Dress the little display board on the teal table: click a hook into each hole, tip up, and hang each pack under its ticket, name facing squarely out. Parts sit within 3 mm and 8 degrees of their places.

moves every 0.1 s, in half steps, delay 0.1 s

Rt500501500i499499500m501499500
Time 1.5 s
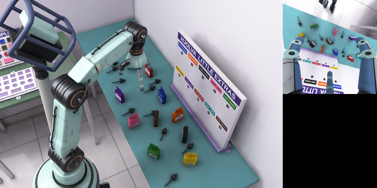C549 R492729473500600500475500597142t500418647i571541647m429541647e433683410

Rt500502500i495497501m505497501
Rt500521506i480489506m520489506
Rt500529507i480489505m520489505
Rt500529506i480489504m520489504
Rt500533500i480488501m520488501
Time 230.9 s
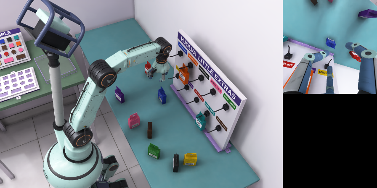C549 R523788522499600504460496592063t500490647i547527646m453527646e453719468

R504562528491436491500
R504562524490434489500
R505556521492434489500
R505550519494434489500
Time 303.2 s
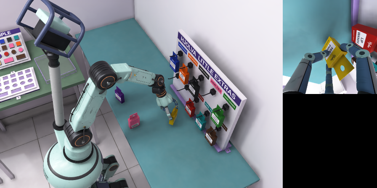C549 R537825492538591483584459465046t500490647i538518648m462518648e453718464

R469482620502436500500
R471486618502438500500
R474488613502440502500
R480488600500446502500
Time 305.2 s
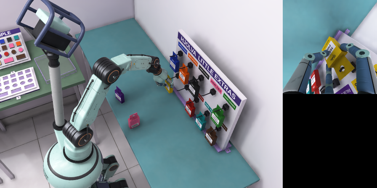C549 R535822544539591516583458537046t500490647i538518648m462518648e456724477

R524500511
R520502509
R511504506
R504508501
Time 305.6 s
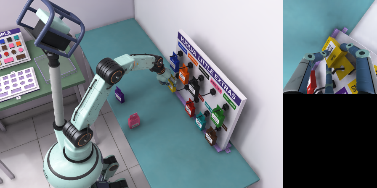C549 R540822546539591516583458537046t500490647i538518648m462518648e459727480

hold
hold
hold
Ri510506500m490506500
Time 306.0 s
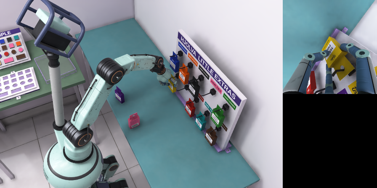C549 R540823546539590516582457537046t500490647i538518648m462518648e459728480

Ri517510499m483510499
Ri519511499m481511499
Ri510507499m489507499
Ri499501499m502501499
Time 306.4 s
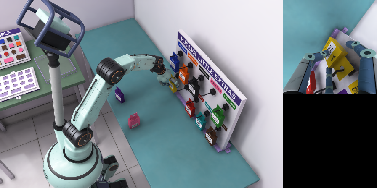C549 R540823546539590516582457537067t500490647i551526648m448526648e459728480

Ri494499499m507499499
Ri494498500m507499500
Ri496499500
hold
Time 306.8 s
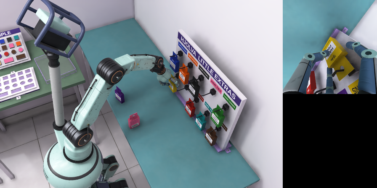C549 R540823546539590516582457537065t500490647i549527647m451528647e459728480

hold
hold
R492490497m501500500
R481478493
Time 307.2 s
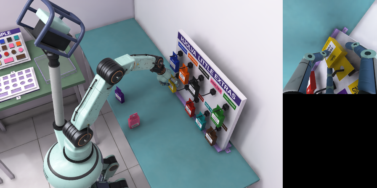C549 R540823546539590516583457537063t500490647i547527647m452527647e459728480

R470470488
R457466484500498500500
R429466482500494500500
R400470478500492500500
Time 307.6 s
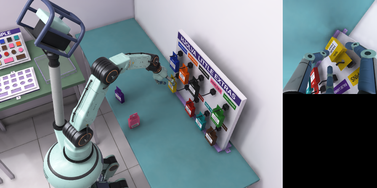C549 R532816543540590517582457538063t500490647i547527647m453528647e454723476

R381478477500490500500
R375486478500490500500
R372494481500488502500
R370498481500488502500
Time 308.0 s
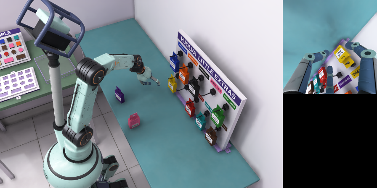C549 R507812539539590520578456544063t500490647i547527647m453528647e440713465

R368502479500488500500
R370504481500488500500
R370508481500488502500
R374512480500486502500
